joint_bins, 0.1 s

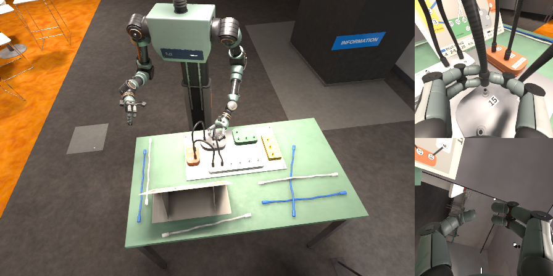R joints -14 11 128 51 -31 -59, 532 -162 421, 90 44 -1, -17 36 92, 23, tips 0 -20 129, 12 19 131, -12 20 131. L joints -40 9 102 111 -21 -28, 350 193 109, 85 -37 -38, -43 -90 -8, 10, tips 0 15 129, 12 -13 130, -12 -12 130. Torso joints 887. Base. Camera 1180 346 1188, -61 -14 -78, -17 98 -4

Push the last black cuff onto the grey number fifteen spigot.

128 128 128 128 128 128 46 128 128 128 128 128 128 128 128 128 129 127 125 131 127 124 0 128 128 128 128 128 128 128 128 128 128 128 128 128
